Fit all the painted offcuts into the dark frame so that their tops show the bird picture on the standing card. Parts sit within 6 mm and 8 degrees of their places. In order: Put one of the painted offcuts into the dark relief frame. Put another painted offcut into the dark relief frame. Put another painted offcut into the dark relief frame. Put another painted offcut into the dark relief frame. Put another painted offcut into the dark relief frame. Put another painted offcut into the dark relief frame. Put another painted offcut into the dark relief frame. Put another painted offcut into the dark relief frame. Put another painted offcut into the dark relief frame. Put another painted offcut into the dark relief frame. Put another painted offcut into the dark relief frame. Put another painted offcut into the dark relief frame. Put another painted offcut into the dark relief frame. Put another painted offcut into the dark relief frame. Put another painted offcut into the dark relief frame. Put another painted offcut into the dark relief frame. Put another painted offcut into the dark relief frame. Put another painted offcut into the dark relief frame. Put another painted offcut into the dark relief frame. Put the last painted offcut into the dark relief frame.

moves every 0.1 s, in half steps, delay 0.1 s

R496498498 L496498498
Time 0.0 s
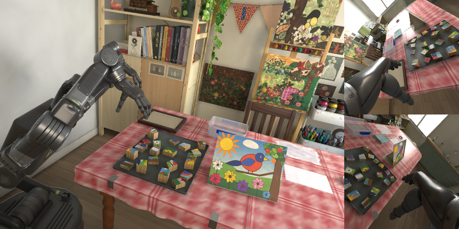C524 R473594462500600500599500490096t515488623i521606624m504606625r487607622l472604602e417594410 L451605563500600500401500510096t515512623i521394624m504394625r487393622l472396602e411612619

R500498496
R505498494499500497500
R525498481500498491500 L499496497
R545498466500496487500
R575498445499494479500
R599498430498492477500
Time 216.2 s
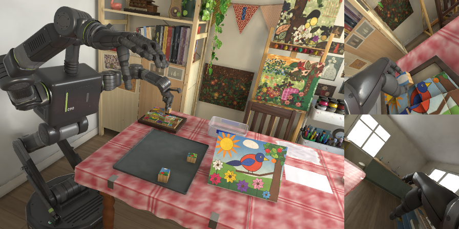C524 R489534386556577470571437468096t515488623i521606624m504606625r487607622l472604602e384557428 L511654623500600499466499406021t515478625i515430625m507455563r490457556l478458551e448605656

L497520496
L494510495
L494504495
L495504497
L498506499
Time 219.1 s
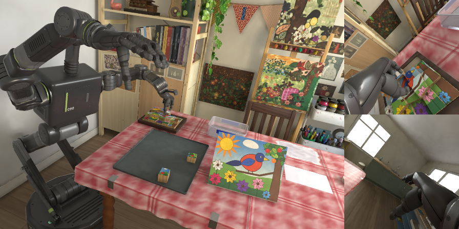C524 R489535386556577470571437468096t515488623i521606624m504606625r487607622l472604602e384557428 L511650603500600500445500416029t515483625i514423625m507457574r490460566l478461560e457604652

L497498346500550500500
L495496345500550500500
L496498348498548499500e591492406
L496498348498546499500
L496496348498544499500
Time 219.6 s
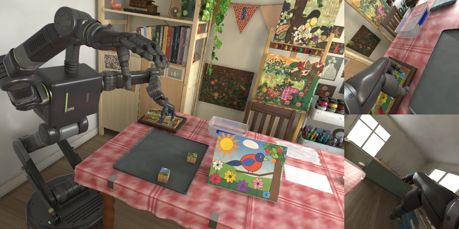C524 R489535386556577470571437468096t515488623i521606624m504606625r487607622l472604602e384557428 L511651567500600500417501444029t515483625i514423625m507457574r490460566l478461560e479603634

L496496348499542502500
L496496348499542502500
L497498346500540500500
L497498346498538499500e538494377
L497498346498538499500e528492376
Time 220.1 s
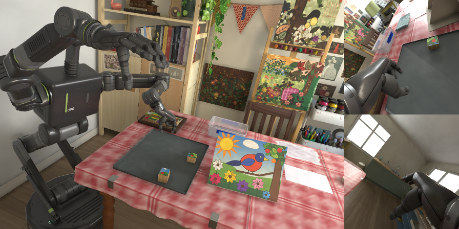C524 R489534386556577470571437468096t515488623i521606624m504606625r487607622l472604602e384557428 L511651532500600501403500475029t515483625i514423625m507457574r490460566l478461560e495602606

L496496348498536499500e518492378
L496498348498534499500e511496379
L497498351498532499500e502498379
L499498347498532499500e493500379
L499498352498530499500e485502382
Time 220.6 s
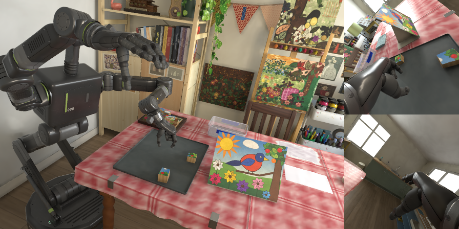C524 R489535385556577470571437468096t515488623i521606624m504606625r487607622l472604602e384557428 L511651495500600501400500503029t515483625i515423625m507457574r490460566l478461560e500600577

L499498356498528499500e477504385
L499506371498524499500e473508397
L500518392498518499500e472514414
L502528426496512498500e478518439
L502526459496508498500
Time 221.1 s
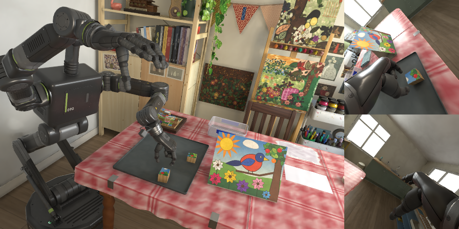C524 R489535385556577470571437468096t515488623i521606624m504606625r487607622l472604602e384557428 L511653465499600501403499522029t515483625i515423625m507457574r490460566l478461560e495601551

L503516484
hold
hold
hold
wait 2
L500498504
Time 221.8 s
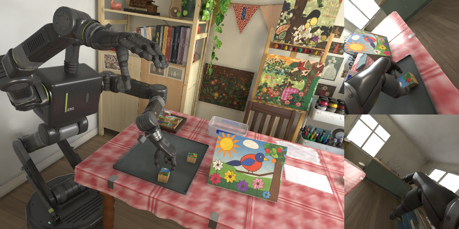C524 R489535385556577470570437468096t515488623i521606624m504606625r487607622l472604602e383557428 L511656461500600500403500525029t515483625i515423625m507457574r490460566l478461560e493603547

L501500507
hold
hold
hold
L500504500
L500514500
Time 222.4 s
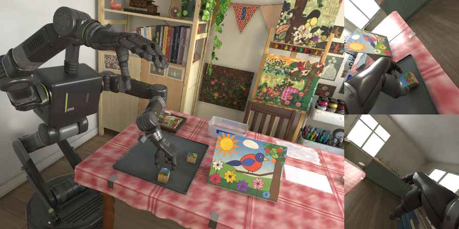C524 R489535385556577470571437468096t515488623i521606624m504606625r487607622l472604602e383557428 L512656461500600500403500525029t515483625i515423625m507457574r490460566l478461560e493604547

L500522500
L499524502t500497500i500503500
L499518502t500495500i500505500
L499510502t500495500
L501502503t500495500i500505500
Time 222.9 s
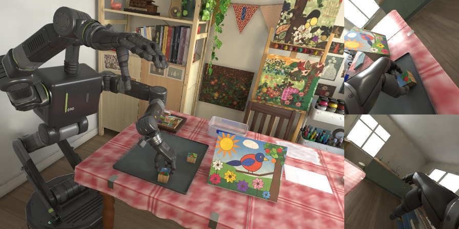C524 R489535385556577470571437468096t515488623i521606624m504606625r487607622l472604602e384557428 L512661461500600500403500525024t515480625i515426625m507457574r490460566l478461560e493606547

Lt500500499i500502500
Lt500495499i501506499l500500499
Lt501489498i502511498m500500497r500500497l500500498
Lt501484497i502515497l501500497
Lm500500497r500500497
Lt501484497i502515497m500500497r500500497l501499498
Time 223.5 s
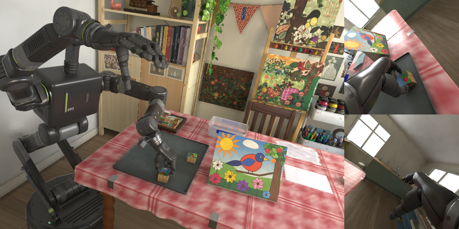C524 R489535385556577470570437468096t515488623i521606624m504606625r487607622l472604602e383557428 L512662461500600500403500525021t515478624i515429625m507457571r490460563l479461557e493607547

L498490504m500500497r500500497l501500498
L498478504502500501500m500500497l500500498
L500452513m500500497r500500497l500500498
L501424531500498500500
L504414562500496500500m500500497r500499497l500499498e519454553
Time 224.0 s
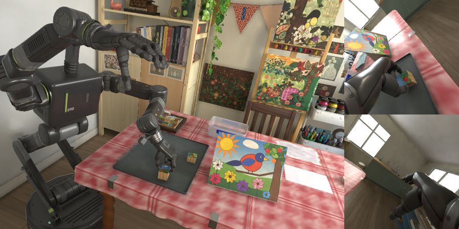C524 R489535385556577470571437468096t515488623i521606624m504606625r487607622l472604602e383557428 L512656462500600501403500525020t515478624i516428626m507456567r490460560l479460554e493605547

L506428596500494500500e526460581
L509454626500492500500e528474608
L509478646500488500500i501515496m500499498r499499499l500499498e525494625
L511490655502484501500e517496634
L510498657502480501500
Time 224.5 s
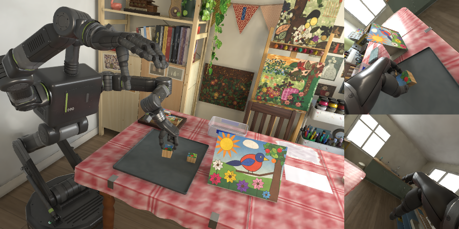C524 R489535385556577470571437468096t515488623i521606624m504606625r487607622l472604602e384557428 L513644487501600500402501518021t515478624i515429625m507456564r490459557l478459552e499597568

L511500660502478501500t502485497r500499499
L511500660502474501500
L510498662502470501500e475504632
L509498659502466501500r500498499e466506628
L509498659500464500500e455506623
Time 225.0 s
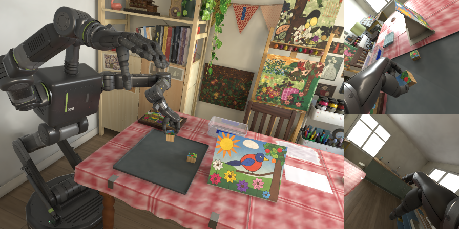C524 R489535386556577470571437468096t515488623i521606624m504606625r487607622l472604602e384557428 L516644524501600500400501498021t516478624i515429625m507455563r490458556l478458551e497599600

L509498659502460501500e447510621
L510498657502456501500e440510613
L510498657502452501500e434512608
L510500657500450500500e428512597
L510498657500446500500
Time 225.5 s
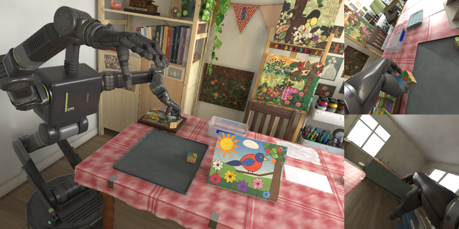C524 R489534386556577470571437468096t515488623i521606624m504606625r487607622l472604602e384557428 L518644561500600500406500465021t516478624i515429625m507455563r490457556l478458551e484601628

L509496655502444501500
L508496656502440501500
L509496655502436501500
L510496653501434498500
L508502634501440498500t500484497
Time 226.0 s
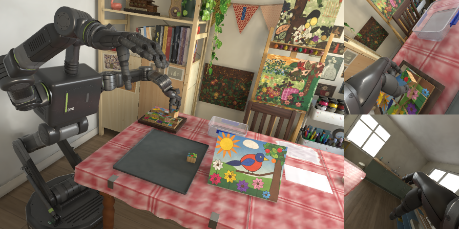C524 R489534386556577470571437468096t515488623i521606624m504606625r487607622l472604602e384557428 L520644597500600500433500426021t516478624i515429625m507455563r490457556l478458551e466604646

L506514613503448499500
L503522579502462501500
L502522547502476501500
L500514520
L499504506501496498500
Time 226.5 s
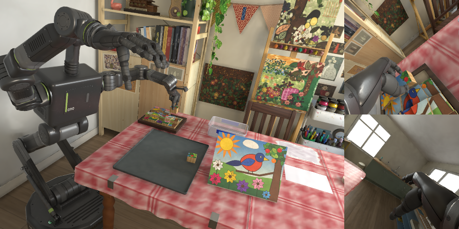C524 R489535386556577470571437468096t515488623i521606624m504606625r487607622l472604602e384557428 L522648618500600500461500408021t515478625i515429625m507455563r490457556l478458551e457605651

L497498501
hold
hold
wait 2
L497498496
L495498496
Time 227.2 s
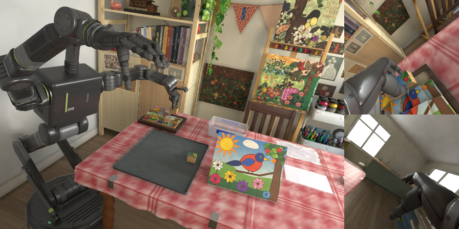C524 R489535386556577470571437468096t515488623i521606624m504606625r487607622l472604602e384557428 L522649619500600500462500407021t515478625i515429625m507455563r490457556l478458551e457604652

L495496496
hold
hold
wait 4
L500500500
L503502499497502501500
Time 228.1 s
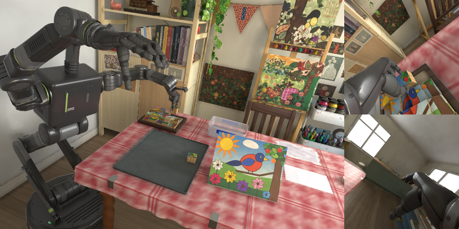C524 R489535386556577470571437468096t515488623i521606624m504606625r487607622l472604602e384557428 L521649618500600500462500408021t515478625i515429625m507455563r490457556l478458551e457604652

L503512499
L500522500
L497532501
L496532500
L495522497
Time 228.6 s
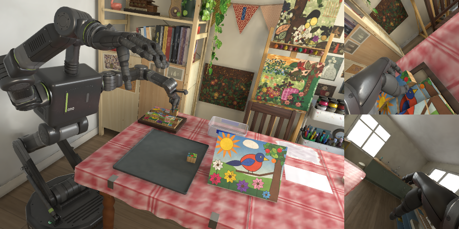C524 R489535386556577470571437468096t515488623i521606624m504606625r487607622l472604602e384557428 L522654618500600499461499408021t515478625i515429625m507455563r490457556l478458551e457604652

L491512496
L494506495
L495506497
L496506498
L498504499
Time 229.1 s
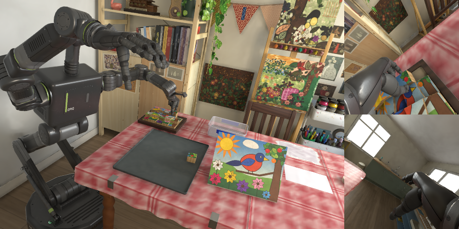C524 R489534386556577470571437468096t515488623i521606624m504606625r487607622l472604602e384557428 L521657618500600499461499408021t515478625i515429625m507455563r490457556l478458551e457604652

L498502499
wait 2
Lt500492499i501508499
Lt500501500i500501500
Li500499500
Lt500502500i500498500
Lt500502500i500498500
Lt500503500i500498500
Lt500505500i500495500m500501504r500502504l500501503
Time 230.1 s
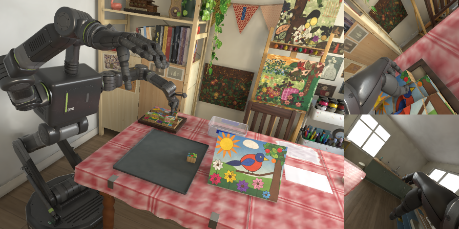C524 R489535386556577470571437468096t515488623i521606624m504606625r487607622l472604602e384557428 L521658618500600499461499408025t515481625i514426625m507455563r490457556l478458551e457604652

Lt500504500i500497500m500502507
Lt500502500m500501509r500502507l501502506
Li501500500r500500504l500501504
L498490499m499499504r500500504l500500503
L498478499503500499500m499499502r500500502l500500502
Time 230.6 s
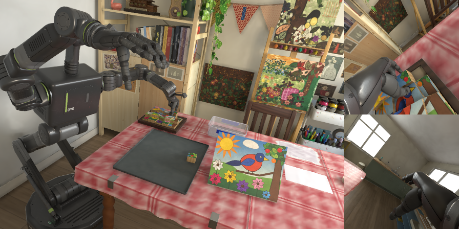C524 R489535386556577470571437468096t515488623i521606624m504606625r487607622l472604602e384557428 L521658618500600499461499408030t515485625i515423625m507457572r490459562l478460557e457604652

L498464495503504499500m500500502r500500502
L500456487503508499500m500500501r500500502
L502462472500520500500l501500501
L507478452500534500500r500501501
L511492434500550500500r500501501
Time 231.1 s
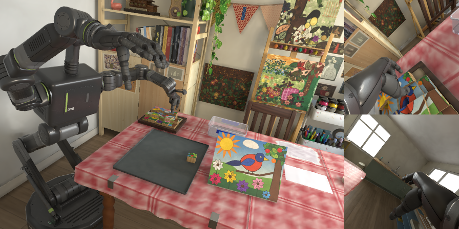C524 R489534386556577470571437468096t515488623i521606624m504606625r487607622l472604602e384557428 L522651614500600500454500411030t515485625i515423625m506457574r490459565l479460559e458604651

L515498416500562500500l500501501
L517496407500570500500
L518496400500574500500
L517498402498574499500
L516498401498574499500
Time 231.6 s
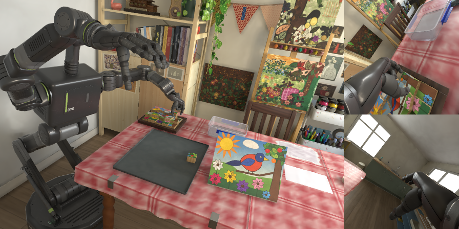C524 R489535386556577470571437468096t515488623i521606624m504606625r487607622l472604602e384557428 L526651594500600501416500446030t515485625i515423625m506457574r490460566l479461560e462604648

L516498399498574499500
L518496400500574500500
L518498400498574499500
L517498402498574499500
L517498402497574501500e540496468
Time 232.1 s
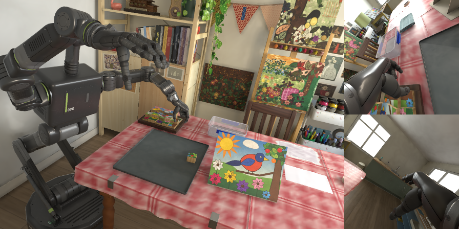C524 R489535386556577470571437468096t515488623i521606624m504606625r487607622l472604602e384557428 L531651571500600501400500503030t515485625i515423625m506457574r490460566l479461560e469604643

L518496400498574499500e542494462
L520494401498574499500e545488455
L517498402498572499500e546494449
L520496401498574499500
L518498400497574501500
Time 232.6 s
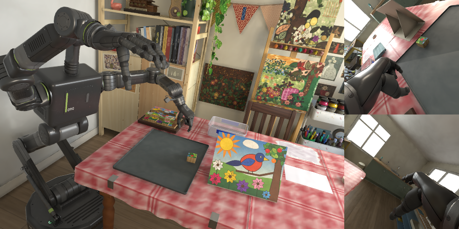C524 R489535386556577470571437468096t515488623i521606624m504606625r487607622l472604602e384557428 L536651548500600501419499559030t515485625i515423625m506457574r490460566l479461560e479602634

L518496400498574499500
L518496400498574499500
L517498402500574500500
L517498402500574500500
L517498402500574500500
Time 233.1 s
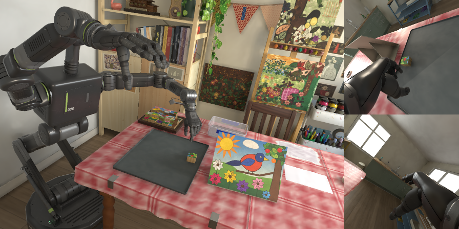C524 R489535386556577470571437468096t515488623i521606624m504606625r487607622l472604602e384557428 L541651525499600501467499594030t515485625i515423625m506457574r490460566l479461560e491603616

L518498405498572499500e537510365
L516506415498564499500
L513518431499552497500
L508526451499538497500
L502524472498522499500
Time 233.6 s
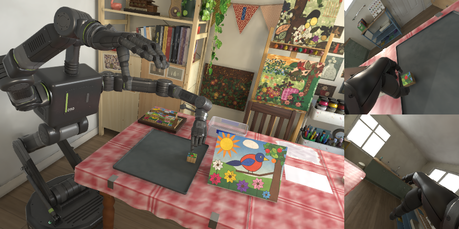C524 R489535385556577470571437468096t515488623i521606624m504606625r487607622l472604602e384557428 L545653505499600500518500598030t515484625i515423625m506457574r490460566l479461560e500606586

L501516489500510500500
hold
hold
L497498501
hold
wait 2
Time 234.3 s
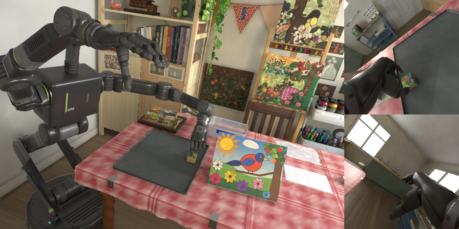C524 R489534386556577470571437468096t515488623i521606624m504606625r487607622l472604602e384557428 L546657502499600501525500597030t515484625i515423625m506457574r490460566l479461560e500608578

hold
L498496504
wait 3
L498508499499500497500
L498520499
L498532499
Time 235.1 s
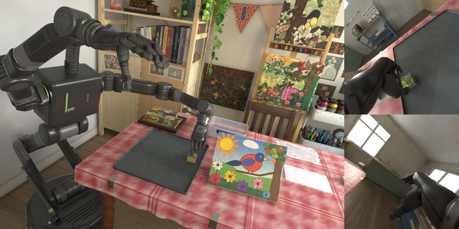C524 R489534386556577470571437468096t515488623i521606624m504606625r487607622l472604602e384557428 L546657503500600500525500597030t515484625i515423625m506457574r490460566l479461560e500608579

L499532502t500496500i500503500
L497524501t500494500i500505500
L497514501
L498504499t500495500i500505500
Lt500498500i500501500
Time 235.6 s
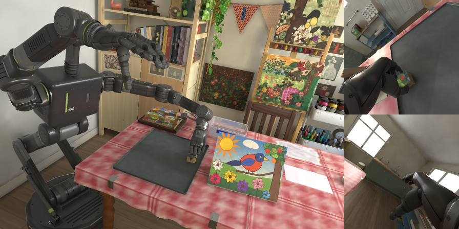C524 R489535386556577470571437468096t515488623i521606624m504606625r487607622l472604602e384557428 L546663502500600500524500597024t515480625i515426625m506457574r490460566l479461560e500612579

Lt500492499i500507499m500500499r500500499l500499499
Lt501486497i501513497m500500497r500500497l501500497
Lt501482495i502517496
L497498501m500500497r500500497l501499497
Lt501482496i502518496m500500497r500500497l501499497
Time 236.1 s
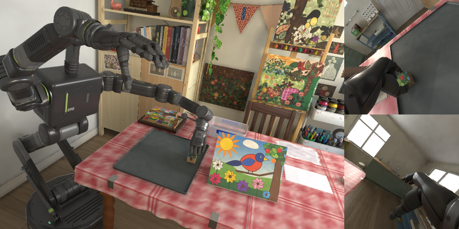C524 R489535386556577470571437468096t515488623i521606624m504606625r487607622l472604602e384557428 L546664502500600500524500597021t515478624i515428625m506456571r490460563l479461557e500612578

L496490503m500500497
L496478503m500500497r500500497l500500498
L498452508499496502500m500500497r500500497l500500498e500476509
L496424518499486502500e502462529
L496414538500472500500m500500497r500499497l500499498e499456564
